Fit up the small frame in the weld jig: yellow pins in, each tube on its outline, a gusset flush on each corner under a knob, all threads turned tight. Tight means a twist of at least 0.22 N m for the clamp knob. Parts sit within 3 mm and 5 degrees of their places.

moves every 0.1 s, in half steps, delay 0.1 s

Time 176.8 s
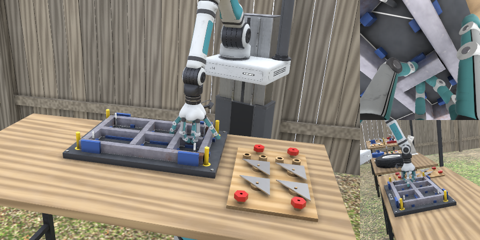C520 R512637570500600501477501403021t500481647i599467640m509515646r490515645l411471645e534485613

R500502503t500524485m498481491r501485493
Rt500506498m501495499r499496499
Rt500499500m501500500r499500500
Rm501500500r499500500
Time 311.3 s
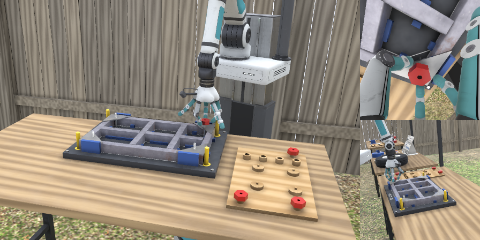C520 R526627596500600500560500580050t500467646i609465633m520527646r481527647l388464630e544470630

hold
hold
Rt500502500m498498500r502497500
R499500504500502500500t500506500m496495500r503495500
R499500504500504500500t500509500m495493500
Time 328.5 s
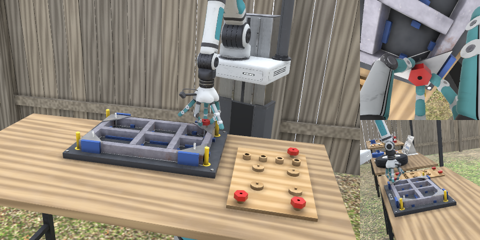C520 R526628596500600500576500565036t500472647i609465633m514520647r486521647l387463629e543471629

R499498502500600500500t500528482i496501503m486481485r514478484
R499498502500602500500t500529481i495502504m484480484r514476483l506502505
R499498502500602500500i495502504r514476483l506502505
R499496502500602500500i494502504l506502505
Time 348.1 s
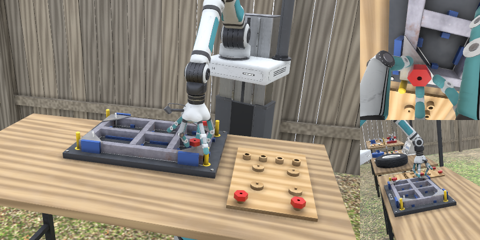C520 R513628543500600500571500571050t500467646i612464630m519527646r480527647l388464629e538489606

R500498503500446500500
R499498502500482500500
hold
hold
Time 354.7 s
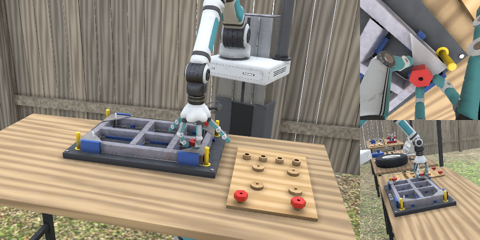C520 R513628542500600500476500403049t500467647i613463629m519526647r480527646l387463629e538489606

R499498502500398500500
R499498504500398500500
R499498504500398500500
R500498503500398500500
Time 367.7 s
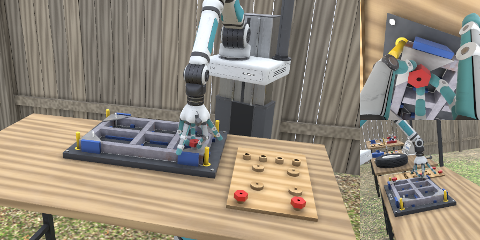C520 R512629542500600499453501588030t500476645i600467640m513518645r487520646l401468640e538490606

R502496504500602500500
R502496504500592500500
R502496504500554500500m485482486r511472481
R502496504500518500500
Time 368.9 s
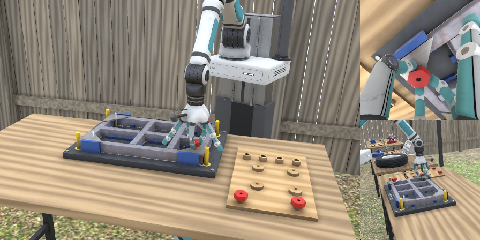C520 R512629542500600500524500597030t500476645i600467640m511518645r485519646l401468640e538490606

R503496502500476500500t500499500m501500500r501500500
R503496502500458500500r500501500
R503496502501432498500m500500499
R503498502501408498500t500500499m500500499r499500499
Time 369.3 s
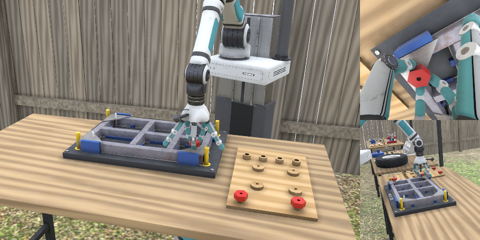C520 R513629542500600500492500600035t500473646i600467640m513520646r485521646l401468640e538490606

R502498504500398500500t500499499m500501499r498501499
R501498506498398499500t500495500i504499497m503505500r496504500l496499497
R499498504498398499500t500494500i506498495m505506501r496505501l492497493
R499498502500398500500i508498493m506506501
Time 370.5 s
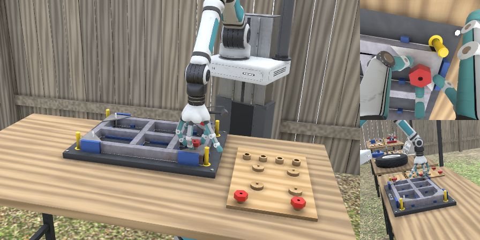C520 R513629542500600500426500433050t500467647i604466637m520527647r481526646l387463629e538490606

R498498503500398500500
R498500503501398498500i504499496
R499498502501400498500i504499496
R500498503498400499500
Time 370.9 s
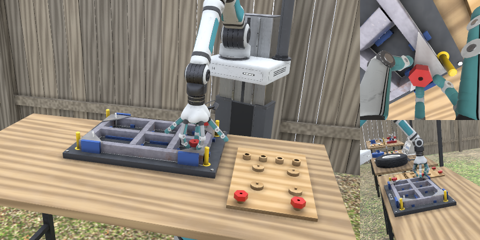C520 R513629542500600501495501400050t500467647i609465633m520527647r481526646l387463629e538490605

R500498503498398499500
R500498503500398500500
R500498503500398500500
R500498503500398500500
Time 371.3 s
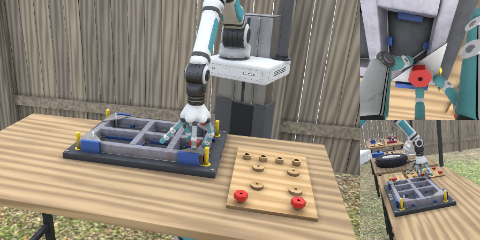C520 R513629542500600501566500425050t500467647i608465633m520527647r481526646l387463629e538490605

R498498503499398502500
R499498502498398499500
R500496503500400500500
R499498504500400500500
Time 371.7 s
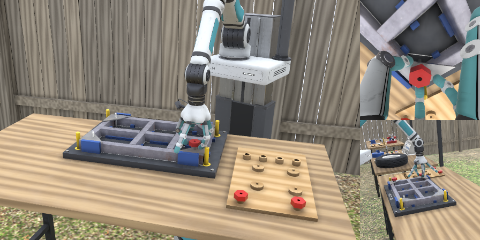C520 R513629542500600500600500493050t500467647i608465633m520527647r481526646l387463629e538490606

R500498503500398500500
R499498502498398499500
R499498502498398499500
R499498504500408500500
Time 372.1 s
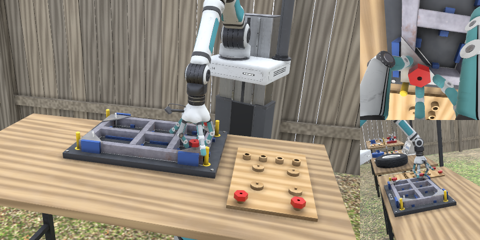C520 R513629542500600500576500565050t500467647i608465633m520527647r481526646l387463629e538490606

R499498504500446500500
R500498503
hold
hold
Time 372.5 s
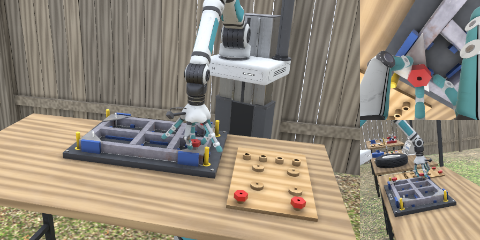C520 R513629542500600500550500586050t500467647i608465633m520527647r481526646l387463629e538490606

Rt500503500m499499500r501499500
R500498503500502500500t500506500m497496500r503496500
R500498503500504500500m495493500r505493500
R499498502500508500500t500506500m497496500r503496500
R498498503500520500500t500500499m497496500r503496500
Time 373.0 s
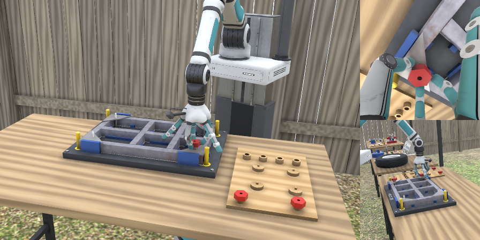C520 R513629542500600500552500585040t500472647i608465633m516522647r484522647l387463629e538490606

R499498504500536500500t500504498m498498499r501498499
R499498504500562500500t500516492i502499498m492490494r508489494l503501502
R500498503499588502500t500527485i499500500m487482487r514481487l505502505
R500498503499600502500t500531480i497501503m484479484r516476482l506502505
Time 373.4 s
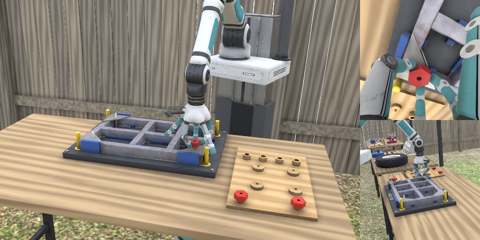C520 R513629543500600500585500552032t500476645i607465634m513518645r487521646l389464631e538490606

R500496503500602500500t500529481i495502504r515475483l506502505
R499496502500602500500i496501503l506502505
R499496502500602500500i496501503l506502505
R499496502500602500500i496501503l506502504
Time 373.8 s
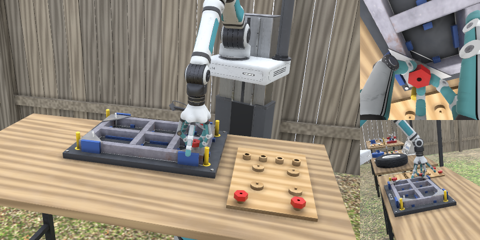C520 R513629543500600500599500487031t500477645i602467638m513518645r487521646l395466636e538490605

R499496502500602500500i498501502l506502504
R499496502500602500500r514474483l505502503
R499496502500602500500l506502504
R498496503500602500500
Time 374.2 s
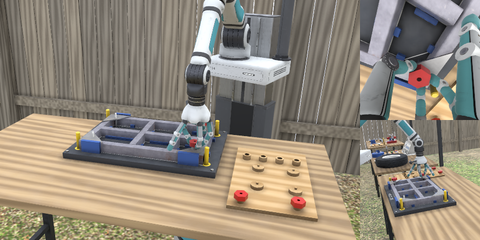C520 R513629542500600501554500416031t500477645i598468641m513518645r487521646l403468641e538490605

R498496503500602500500
R498496503500604500500
R497496505500604500500
R497496505500602500500
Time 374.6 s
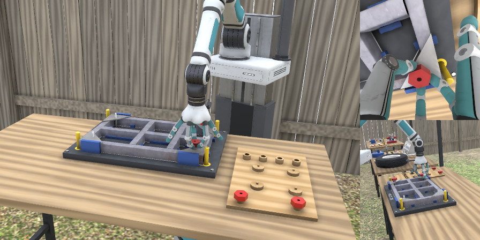C520 R513629542500600500488500401031t500477645i598468641m513518645r487521646l406469644e538490605

R497496505500602500500
R498496506500602500500m484481485r513474482
R498496506502602501500
R498496506502602501500
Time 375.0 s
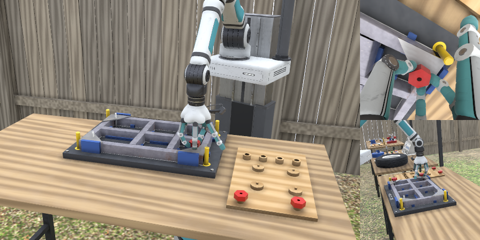C520 R513629542500600500422500438031t500477645i598468641m513518645r488521645l406470644e538490605

R498496506500602500500
R500496507500602500500m483481485r512473483
R500496507500602500500
R500496507500602500500
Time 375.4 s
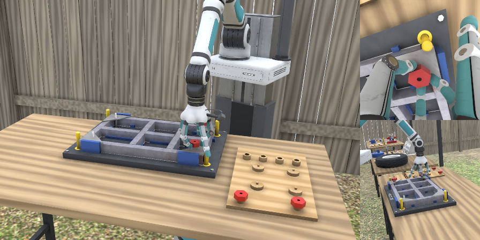C520 R513629542500600500401500510031t500477645i598468641m513518645r487521646l406470644e538490605

R500496507500602500500
R501496506500602500500
R501496506500604500500
R501496506500604500500m480483485r509472483
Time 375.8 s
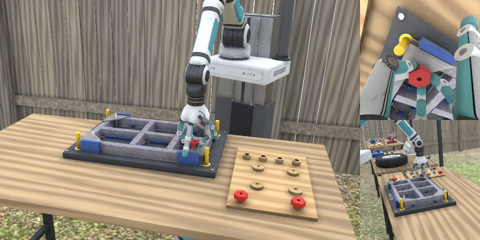C520 R513629542500600500436500577030t500477645i598468641m516516645r490521645l406470644e538490605

R500496503500592500500
R499498502500470500500t501529481m476486486r504470483
hold
hold
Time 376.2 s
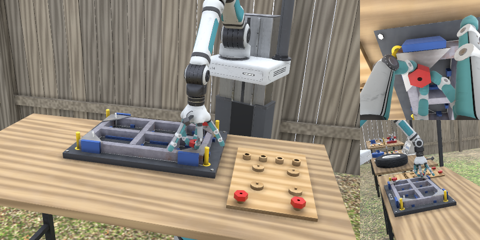C520 R512629542500600500456500590030t500477645i598468641m514516645r489521645l406469644e538490605

hold
R505498506
Rt500518490i501500499m490490492r509483490
R505500506t500503499i501500500m498498499r501496499
Rt500499500m500501500r499500500
Rr499500500
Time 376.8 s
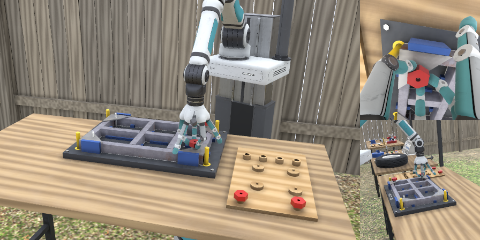C520 R512629542500600500449500586032t500476646i597469642m513518645r486522646l406469644e538490605

Rt500500499m499500499
Rt500500499i499500501m499500499r499500499
Rt500496499m500503499r497502499
Rt500490500i506498495m505509500r493506500l491497494
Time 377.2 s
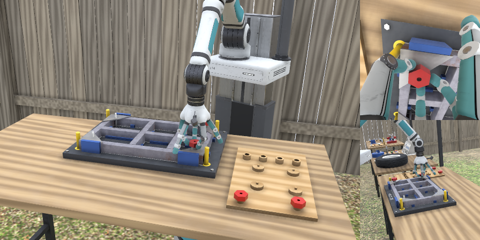C520 R513629542500600500449500586036t500474645i598468641m515519645r485523646l406469644e538490605

R502492504t500489501i511496492m507512501r493507501l489497493
R500478503t500494502r496505501l489497492
R503460500i509497492m503503501l491497493
R509440494500498500500i506498495
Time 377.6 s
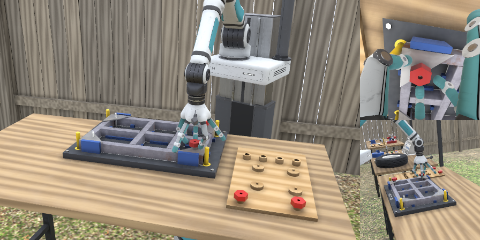C520 R513626542500600500449500586056t500464646i607465634m521530646r479529646l396466637e539488607

R527436480500484500500l495498495
R557456457500452500500i503499498
R579478441500424500500l496499497
R584490434500410500500
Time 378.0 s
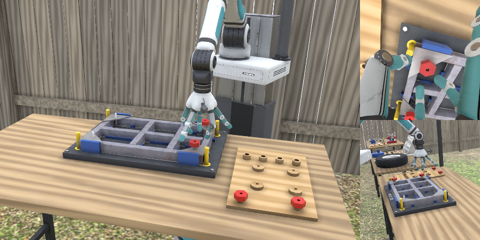C520 R522616535500600500429500570056t500464647i612463630m521529646r479529646l394466635e546486607

R580496436500406500500l496499497
R577502440498404499500l496499497
R576506441498404499500l496499496
R579508441500404500500l497499497
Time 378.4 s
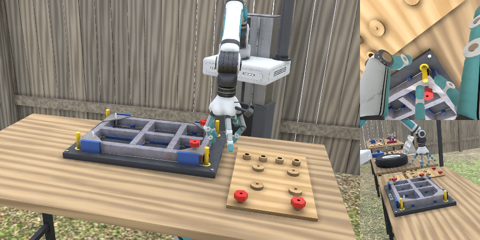C520 R540616520500600500400500506056t500464647i611464631m521529646r479529646l390465632e553492600

R580512439500404500500l497498496
R577518440501404498500l496498496
R572526443500410497500
R565540450498426499500
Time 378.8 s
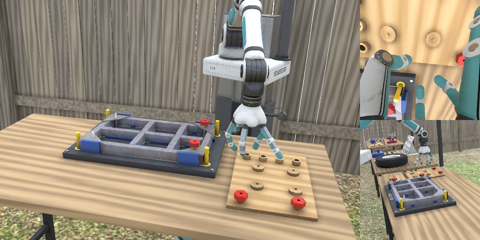C520 R557619506499600501422500438056t500464647i611464631m521529646r479529646l389464631e561503591

R551546463498450499500l498500498
R528544481498476499500
R508532496
R500514503l498499498
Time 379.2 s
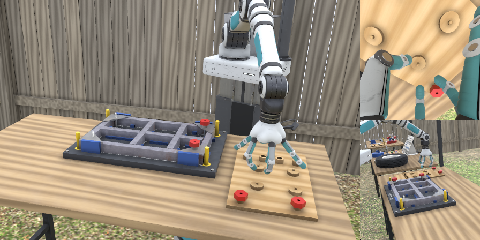C520 R566629499500600501445500416056t500464647i611464631m521529646r479529646l389464631e565513586

hold
hold
Rl499500499
hold
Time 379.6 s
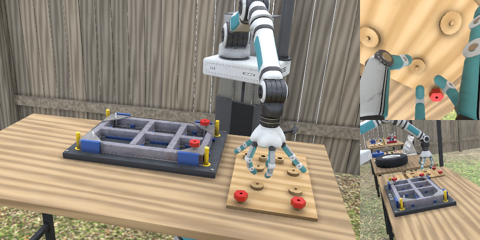C520 R566631499500600500445500416056t500464647i611464631m521529646r479529646l388464630e565513586

R498496503
hold
hold
Rl498499498
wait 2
Rl500500499 B505499500
B514498500
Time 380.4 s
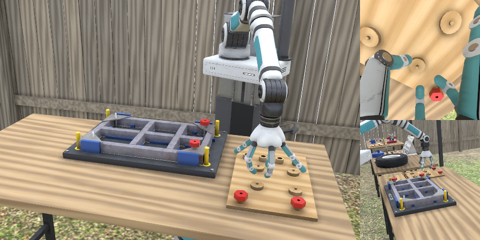C520 R566630499500600500445500417056t500464647i611464631m521529646r479529646l387463629e564513585

B525497500
B534496500
Rl498499498 B540495501
Rl498499498 B541494501
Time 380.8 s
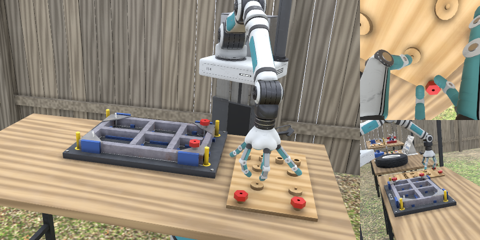C520 R558630491500600500445500417056t500464647i611464631m521529646r479529646l391465633e554513575

B537495501
Rl496499496 B530496500
B520497500
B509499500
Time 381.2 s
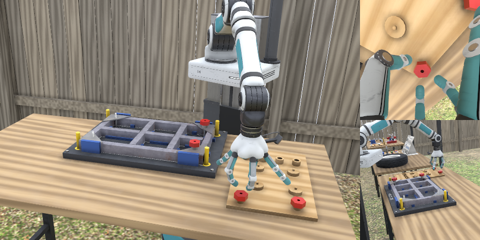C520 R547631479500600500445500416056t500464647i611464631m521529646r479529646l392465633e545513566

hold
hold
hold
hold
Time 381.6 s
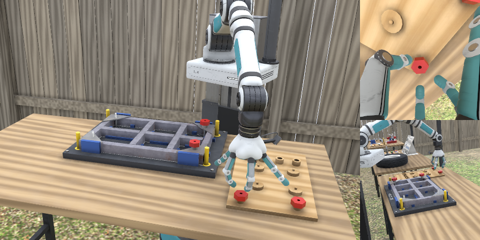C520 R547630479500600500445500416056t500464647i611464631m521529646r479529646l391465633e545513566

hold
hold
hold
R498506503t500502500r500499500
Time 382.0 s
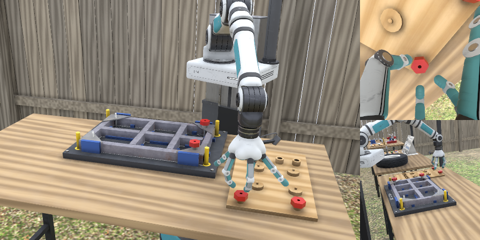C520 R546630479500600500445500416056t500464647i611464631m521529646r479529646l391465633e545513565

R493516503t500505500m498497500r502497500
R492522501500502500500t500508500m496494500r504494500
R493522503t500510500m494492500r506492500
R498524503t500506500m494491500r506492500
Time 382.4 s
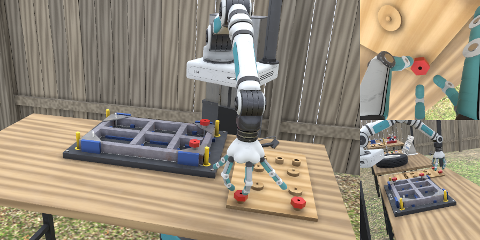C520 R545635478500600500444500417046t500470647i611464631m519526646r481526647l391465633e544517564

R500524503t500505500m498496500r503496500
R500522503m497496500r503496500
R499520504t500507497i501500499m497497498r503496498l497499497
Ri499500500l498499498
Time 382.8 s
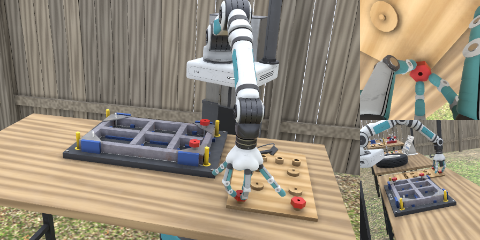C520 R545639478500600500444500417033t500476647i611464631m514520646r485520647l391465633e544519563

R499516504i499500501m498497498l499500499
Rt500505498
Ri501500499
hold
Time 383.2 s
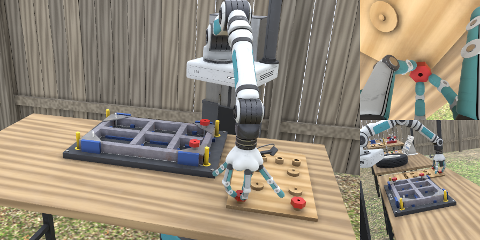C520 R545639478500600500444500417033t500476646i609464633m514520646r485520646l393466635e544520563

Rt500506498
Ri499501501
Ri498501502
hold
hold
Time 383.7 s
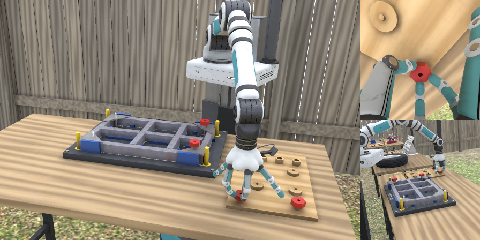C520 R545639478500600500444500417033t500476646i608465634m514520646r485520646l394466635e544520563

R499498502i501499499
hold
hold
Ri501500499
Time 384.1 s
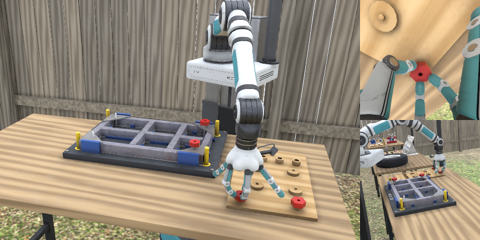C520 R545639478500600500444500417032t500477646i608465633m514520646r485520646l394466635e544519563

hold
R500498503
Ri499500501
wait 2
R500498503i501500499
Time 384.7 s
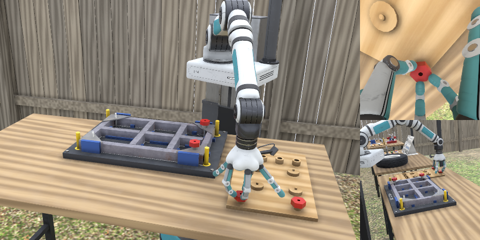C520 R545639478500600500444500417032t500477646i608465634m514520646r486520646l394466635e544519563

hold
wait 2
Ri503499497l497499498
Rt500500499i504499497m500499500r501499499
Rt500492501m503505501r497504500l496499497
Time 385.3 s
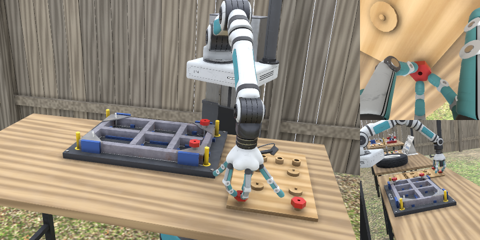C520 R545638478500600500444500417028t500480645i607465635m514519645r486519646l393465634e544519563

Rt500486502i506498495m506509501r494509501l495498495
R499498504t500485502m507510501r493510501
Rl497499497
Rr498503500l496499496
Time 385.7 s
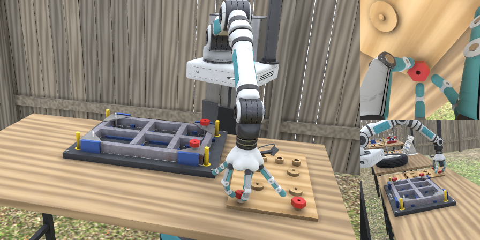C520 R545639478500600500444500417051t500466646i612464630m520527646r480527647l390464632e544519563

Rm501501500
hold
Ri502499498
R498496506l498499498
R498488506
R499478504l497499497
